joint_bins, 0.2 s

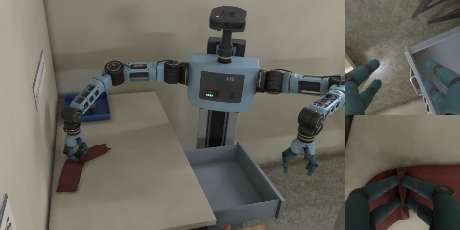R joints 88 84 -108 69 -83 71 21, 399 -612 812, 0 0 -100, -80 60 0, 1, tips 18 -12 127, 19 6 125, -19 9 127, -19 -9 126. L joints 122 69 -121 108 100 -85 126, 446 326 951, 0 0 -100, 0 -100 0, 70, tips 18 43 131, 19 -43 131, -19 -43 131, -19 43 131. Torso joints 652. Base. Camera 1534 13 1741, -86 -14 -49, -18 98 3

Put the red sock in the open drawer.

128 128 128 127 128 128 128 15 128 125 128 128 133 129 128 133 130 128 124 130 128 128 128 128 128 128 128 160 128 128 128 128 128 128 128 128 128 128 128 128 128 128 128 128
